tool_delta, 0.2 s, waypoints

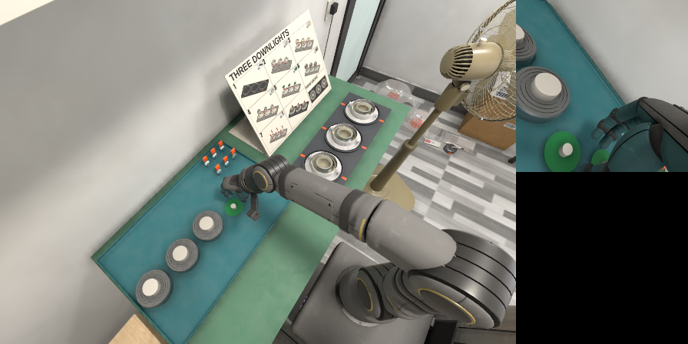R -90 605 279, 1 100 0, -89 1 46, 28, tips 13 19 104, 20 60 106, 5 60 105. Base. Camera 688, -4 86 51, 100 5 0

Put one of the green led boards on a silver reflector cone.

R510515530499500499501t500500500i500500500m500500500 B500500500
